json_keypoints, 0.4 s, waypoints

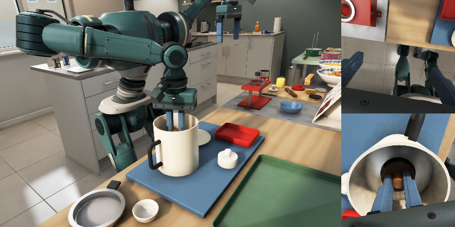R 455 -203 125, -1 -1 -100, -88 -47 1, 18. L 341 239 327, 0 0 -100, 0 -100 0, 110. Base. Camera 857 -612 424, -66 64 -39, 71 70 -6
{"right": {"points": [455.8, -202.2, 244.9, 471.1, -194.1, 124.7, 438.0, -211.9, 125.2]}, "left": {"points": [341.1, 239.2, 446.9, 341.2, 174.2, 326.9, 341.1, 304.2, 326.9]}, "base": [0.0, 0.0, 0.000]}

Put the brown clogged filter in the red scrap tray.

{"right": {"points": [455.8, -202.1, 251.9, 467.3, -196.0, 131.7, 441.8, -209.8, 132.1]}, "left": {"points": [341.1, 239.2, 446.8, 341.3, 174.2, 326.8, 341.1, 304.2, 326.8]}, "base": [-0.1, -0.1, 0.000]}
